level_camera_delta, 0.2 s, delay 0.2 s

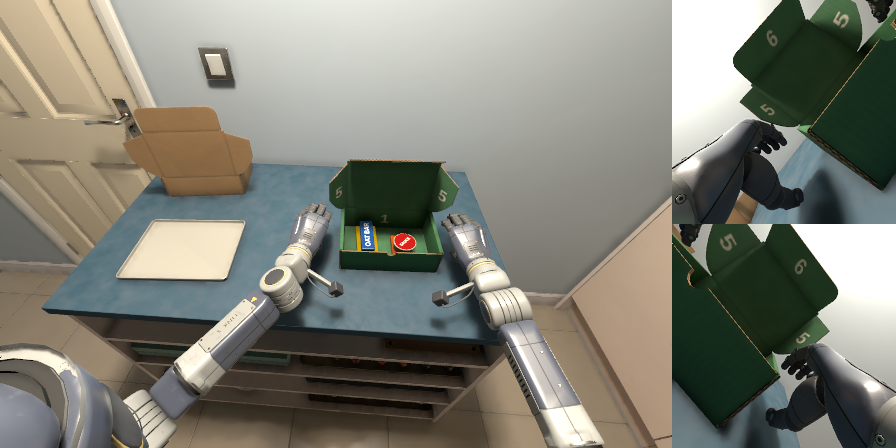R 290 544 489, 12 67 73, -24 -70 68, 62, tips 15 10 125, 21 88 126, 4 87 126, -12 85 122, -27 87 109. L -43 543 524, 3 66 75, -37 70 -61, 67, tips 15 -5 124, 21 -87 125, 4 -88 125, -13 -89 122, -27 -91 109. Base. Head 12 45. Camera 1463, 0 71 71, 100 0 0

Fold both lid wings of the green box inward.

R502499498500501500506t500495500i500501500m500501500r500505500l500503499 L497500499499500501501t501501500i500498500m500500499r500500500 B500500500
